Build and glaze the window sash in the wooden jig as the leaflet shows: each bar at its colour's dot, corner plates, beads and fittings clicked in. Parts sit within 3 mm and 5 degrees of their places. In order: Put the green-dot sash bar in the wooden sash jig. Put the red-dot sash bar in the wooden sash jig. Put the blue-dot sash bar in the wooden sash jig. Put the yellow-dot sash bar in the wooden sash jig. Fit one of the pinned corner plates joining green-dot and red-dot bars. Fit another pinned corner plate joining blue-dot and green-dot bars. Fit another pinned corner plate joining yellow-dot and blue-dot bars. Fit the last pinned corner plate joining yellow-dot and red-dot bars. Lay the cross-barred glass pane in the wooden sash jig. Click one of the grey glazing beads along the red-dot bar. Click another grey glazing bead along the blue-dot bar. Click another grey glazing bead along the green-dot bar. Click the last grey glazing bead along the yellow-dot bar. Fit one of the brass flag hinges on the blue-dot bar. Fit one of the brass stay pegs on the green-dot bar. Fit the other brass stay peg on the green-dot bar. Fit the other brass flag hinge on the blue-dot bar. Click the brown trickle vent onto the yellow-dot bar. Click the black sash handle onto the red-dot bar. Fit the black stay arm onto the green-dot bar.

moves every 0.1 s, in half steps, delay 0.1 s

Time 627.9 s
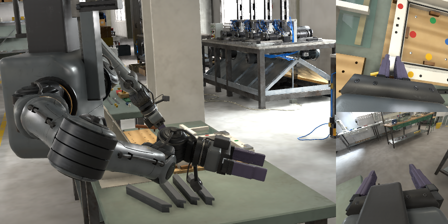C511 R550588526596526486486500401094e461552456 L492628758549586513526500404017e417508725

hold
L500502500
hold
L500488502
L501464506500498500500
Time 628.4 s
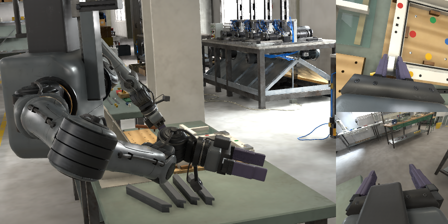C511 R550588525596526486486500401094e461552456 L492628757549587513526500403026e418508725

L512454528498488502540
L524468567493474507540
L535482593490464510540
L539492602492460510540
L537498601494460509540
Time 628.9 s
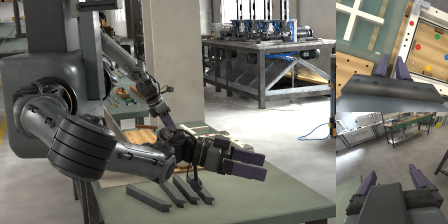C511 R550588525596526486486500401094e461552456 L497620770542589517543497410026e422506725

L535504601494458509531
L535506603495458507500
L537508603497460507500
L536510595500462508500
L532514585501464506500
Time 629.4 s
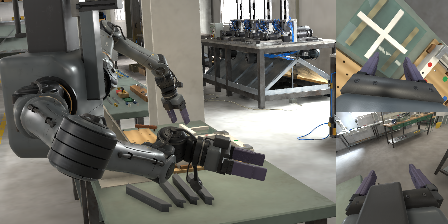C511 R550588525596526486486500401094e462552456 L508620798527593524574496433068e441520734

L524516569501470504500
L516516550501480504500
L508516529503488504500e535558503
L500510512502494502500
hold
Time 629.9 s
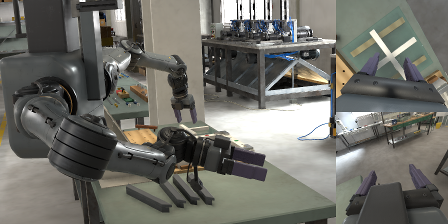C511 R550588525596526486486500401094e462552456 L514624814517594529588499452068e457539737

hold
hold
L502518502
L503536504
L500542502
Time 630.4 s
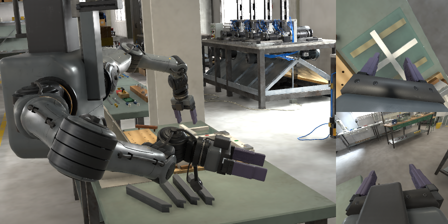C511 R550588526596526486486500401094e461552456 L514627815516594530588500453068e458543737

L500534500
L500522502
L500514502
hold
hold
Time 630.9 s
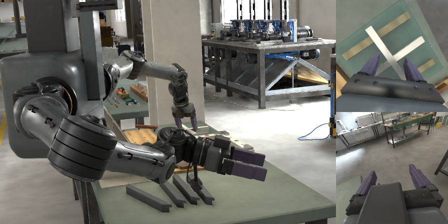C511 R550588525596526486486500401094e461552456 L514634815516594530588500453068e459547737

hold
L500500500500500500460
L500500500500500500460
L500500500500500500460
hold
L500500500500500500460
L502500502500500500490
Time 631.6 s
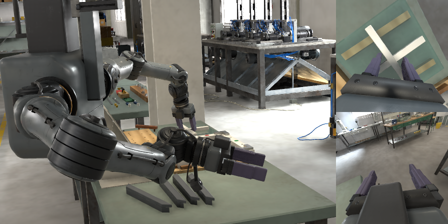C511 R550588525596526486486500401094e461552456 L514634815516594530588500453056e459547737

L502486500500500500490
L502460502500500500490
L503440505502500500500
L504432507
L501452504
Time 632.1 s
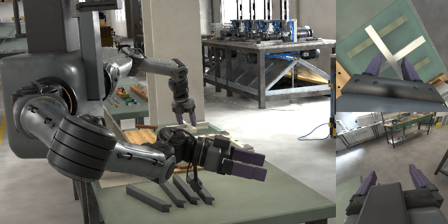C511 R550588525596526486486500401094e461552456 L514627814516594530588500453056e459544737

L500478502
hold
hold
hold
hold
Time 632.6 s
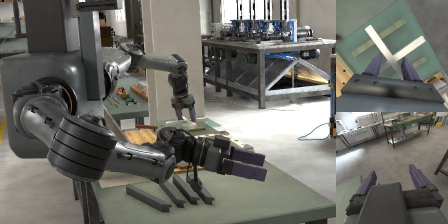C511 R550588525596526486486500401094e461552456 L514623814516594530588500453056e458540737

L508482478e485464499
L512476449e467436497
L515476421e458432494
L513482405500502500500e458442492
L514482399e465450491
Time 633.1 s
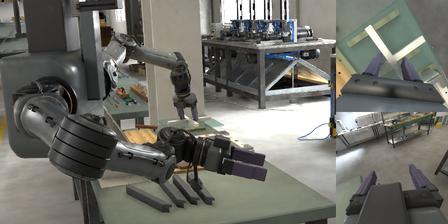C511 R550588525596526486486500401094e462552456 L516620798516594531588501453056e450527736

L518484400e474460491
L520486400500502498500
L520488398
L518490398498504500500
L520490398
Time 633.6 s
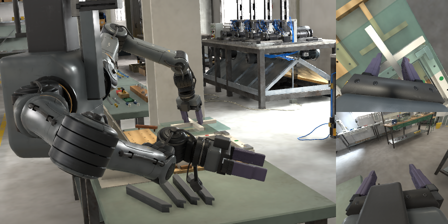C511 R550588525596526486486500401094e462551457 L520618770516594530588500452056e444519734

L522492399
L522494399500502498500
L520498398
L518500400500502500500
L517504413
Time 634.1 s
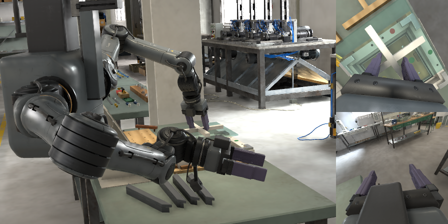C511 R550588525596526486486500401094e462551457 L524618745517594530587500451056e446521734

L514510430
L510514457500502500500
L505516485
L502506498
L500498502
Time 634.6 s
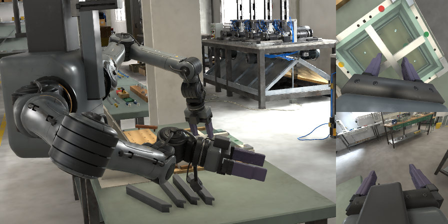C511 R550588525596526486486500401094e462551457 L527622732517594530587500450056e452530736

hold
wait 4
L500492502
hold
hold
L502494502
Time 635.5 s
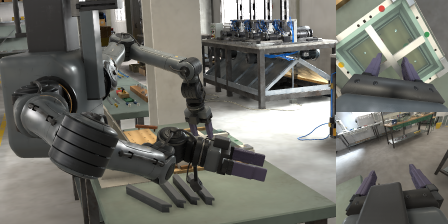C511 R550588525596526486486500401094e462551457 L527622732517594530587500450056e452529736

hold
L500498502
L500502500
L500504498
L502504498498502498500
L502506498
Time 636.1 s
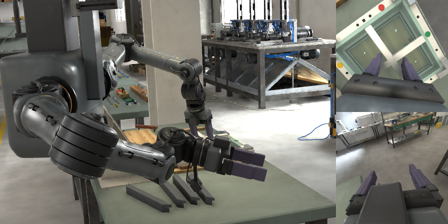C511 R550588525596526486486500401094e462551457 L527624732517594530587500450056e452530736

L500504502
L502504500
L502504500
L500506500
L500506502
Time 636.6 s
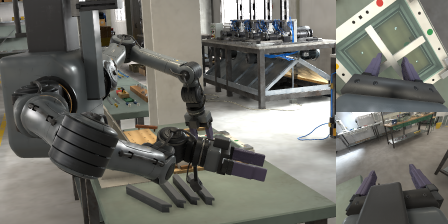C511 R550588525596526486486500401094e462551457 L527627731518594529586499449056e453531736

L500504502
L500504502
L500504502
L502506500
L502506500
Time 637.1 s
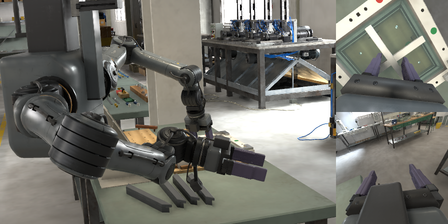C511 R550588525596526486486500401094e462551457 L527630732518594529586499449056e453532736

L500506500
L500504502
L502506502
hold
L500494500
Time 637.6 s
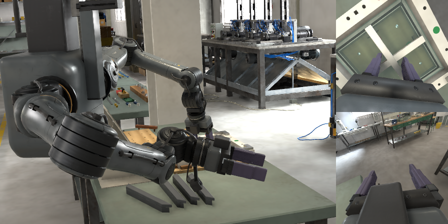C511 R550588525596526486486500401094e462551457 L527632732517594529586499450056e454534736

hold
hold
hold
hold
hold
L502500500500500500510
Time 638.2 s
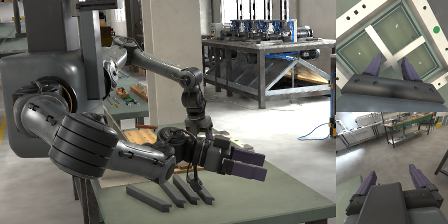C511 R550588525596526486486500401094e462551457 L527632732517594528586499449056e454534736

L502500502502500500506
hold
hold
L498496500
L498482498500500500500
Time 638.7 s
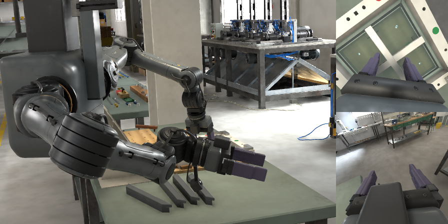C511 R550588525596526486486500401094e462551457 L527631732518594529586499450063e454534737

L500466500
L500466500
L500474500
L500486500
hold
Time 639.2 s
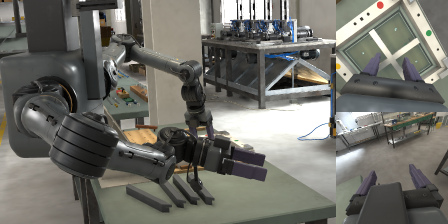C511 R550588525596526486486500401094e462551457 L527625732518594529586499450062e452530736

hold
hold
hold
L498502498
hold
L500500498
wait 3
